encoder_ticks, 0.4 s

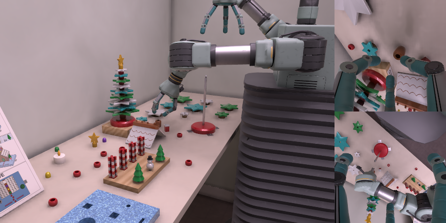R joints 130 10 -80 100 -89 120 146, 313 23 429, 0 0 -100, 0 100 0, 142, tips 0 -82 147, 71 41 147, -71 41 147. L joints 88 10 -102 92 -148 95 -111, 577 0 77, 44 7 -90, -89 -14 -44, 43, tips 0 30 147, 25 -15 146, -25 -15 146. Torso joints 329. Base. Camera 198 1144 455, 27 -91 -30, -96 -29 1
3527,2162,1137,3188,1036,3416,3704,142,0,-82,147,71,41,147,-71,41,147,3048,2158,884,3093,362,3128,782,43,0,30,147,25,-15,146,-25,-15,146,329,0,0,2048

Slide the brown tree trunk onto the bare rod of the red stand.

3528,2162,1137,3186,1036,3417,3703,142,0,-82,147,71,41,147,-71,41,147,3030,2151,841,3075,371,3074,812,43,0,30,147,26,-15,147,-26,-15,147,328,0,0,2048
